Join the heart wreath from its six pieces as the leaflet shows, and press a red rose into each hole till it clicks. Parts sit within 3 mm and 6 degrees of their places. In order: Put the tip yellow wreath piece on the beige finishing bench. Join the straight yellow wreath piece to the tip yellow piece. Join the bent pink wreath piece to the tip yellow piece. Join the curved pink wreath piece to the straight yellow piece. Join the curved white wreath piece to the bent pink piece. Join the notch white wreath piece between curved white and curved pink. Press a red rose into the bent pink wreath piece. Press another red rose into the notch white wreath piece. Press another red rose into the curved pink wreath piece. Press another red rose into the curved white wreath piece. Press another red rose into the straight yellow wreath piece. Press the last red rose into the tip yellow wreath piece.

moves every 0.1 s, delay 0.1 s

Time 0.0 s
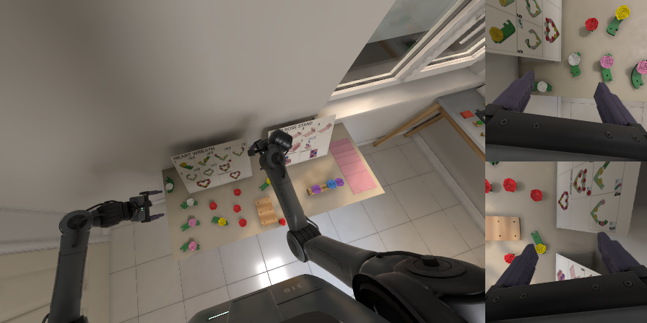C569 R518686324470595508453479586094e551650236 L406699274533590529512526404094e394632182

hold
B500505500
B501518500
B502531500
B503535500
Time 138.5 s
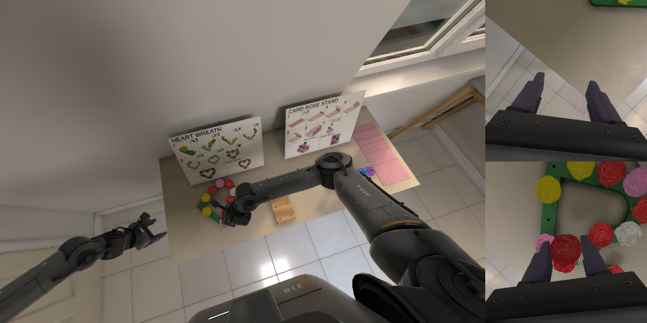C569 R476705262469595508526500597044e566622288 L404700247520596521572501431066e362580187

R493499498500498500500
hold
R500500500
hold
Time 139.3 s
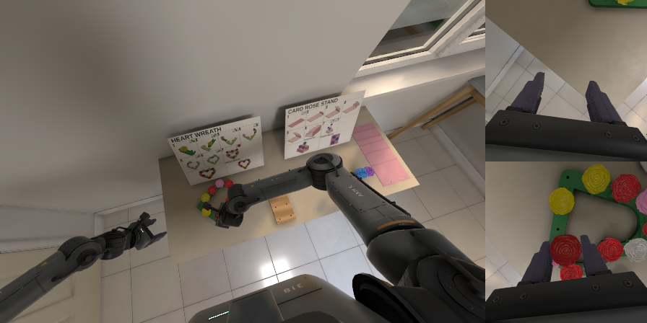C569 R469706260469595507521500598044e560622287 L404700247520596521572500431066e362580187

R481511494
R489514497
R496515499
R500513500
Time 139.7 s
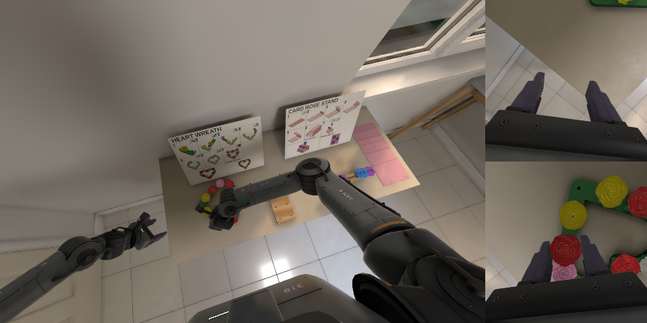C569 R462711259469595507521500598044e552625284 L404700247520596521572501431066e362580187

R500510500
R500508500
R500506499
R500504500
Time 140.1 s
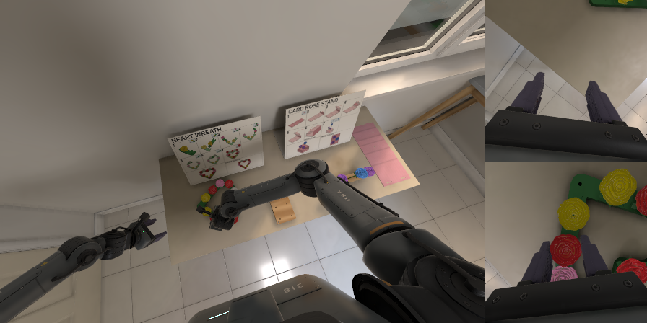C569 R462716258468595507521500598044e552626283 L404700247520596521572500431066e362580187

R500503500
R500502500500499500500
hold
hold
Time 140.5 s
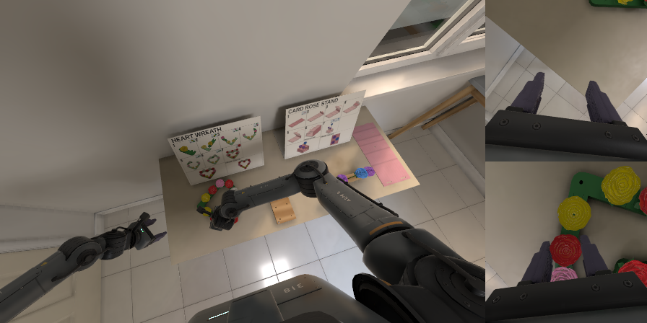C569 R462717258468595507520500598044e552626283 L404700247520596521572500431066e362580187

R500502500
R500505500
R500506500
R501506500
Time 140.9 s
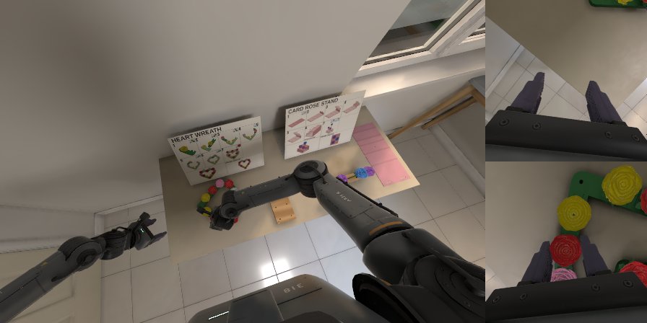C569 R462718258468595507520500598044e551626283 L404700247520596521572500431066e362580187

R501507500
R501508500
R500508500
hold
hold
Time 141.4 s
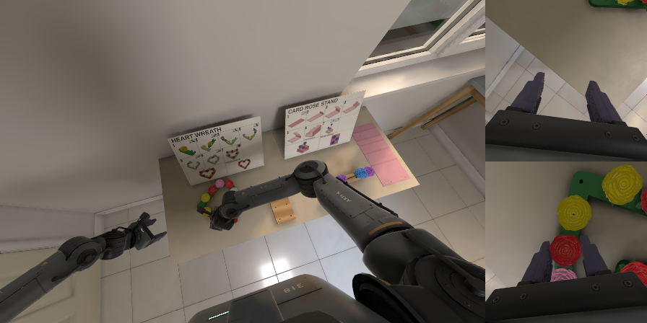C569 R462718258468594507520500598044e551626283 L404700247520596521572500431066e362580187

R501503500
R501498500500500500500
R500497500
hold
hold
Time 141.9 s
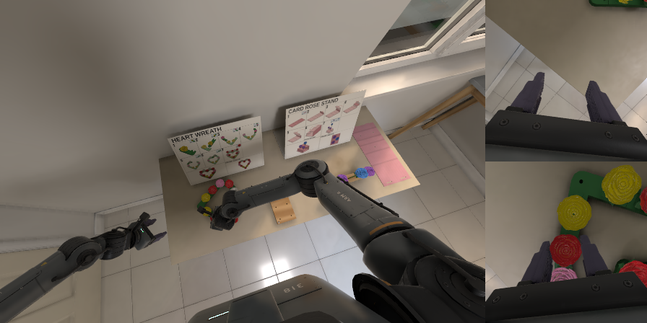C569 R462717258468594507520500598044e552626283 L404700247520596521572500431066e362580187

R500500500
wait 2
R500502500
R500503500
hold
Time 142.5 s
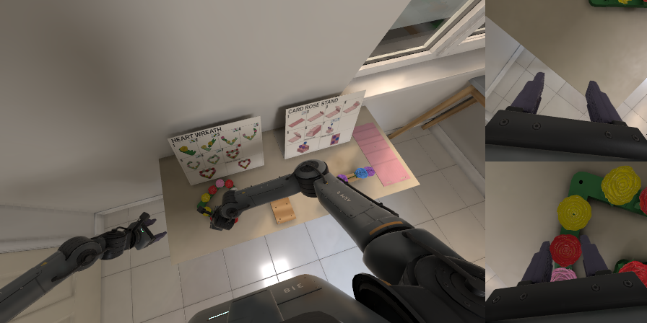C569 R462718259468594507520500598044e552626283 L404700247520596521572500431066e362580187

R501501500499500500500
hold
hold
R500501500500500500521
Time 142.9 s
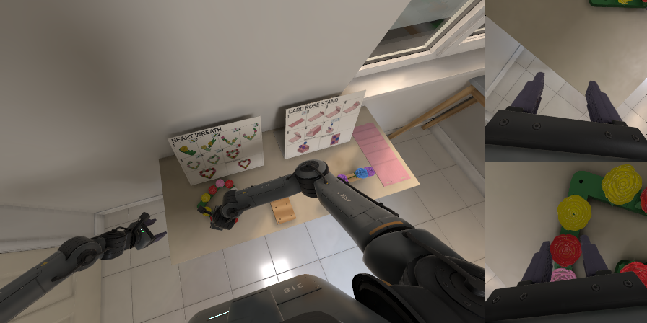C569 R462718259467594506520500598044e552626283 L404700247520596521572500431066e362580187

hold
hold
hold
hold
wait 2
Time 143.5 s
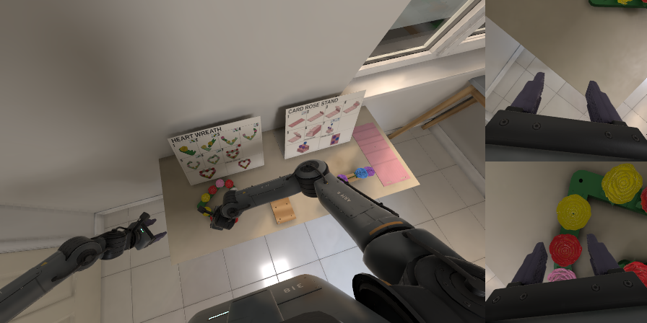C569 R462718259467594506520500598065e552626283 L404700247520596521572500431066e362580187

R500500500
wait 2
R500489500500501500500
R502477501500502499500 L502500500
R509467503500503499500 L511501503
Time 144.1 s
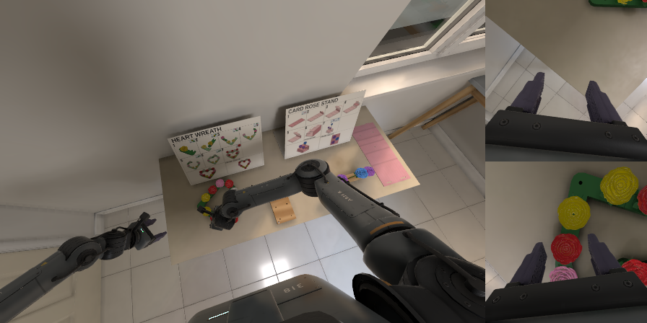C569 R462715258468594507521501598065e553626283 L404700247520596521572500431066e362580187

R517463506500505499500 L522502507
R532471510500506499500 L535503511
R542482513500507499500 L544504513e505514534
R549492515500507499500 L550505514
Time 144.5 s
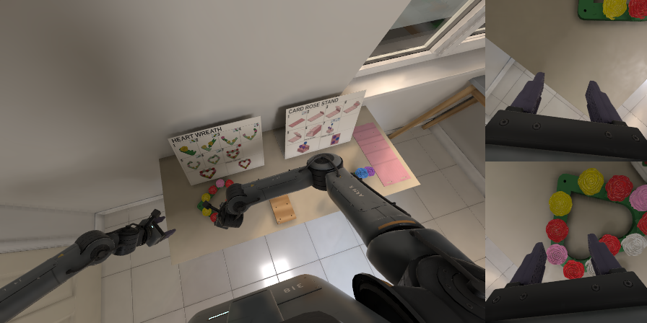C569 R473701262469595509529500596065e561623287 L416701251520596521572500431066e363583192

R551498515500506499500 L550504515
R551501515500506499500 L549504514
R550501515499507499500 L549504514
R550500515499507500500 L549504515
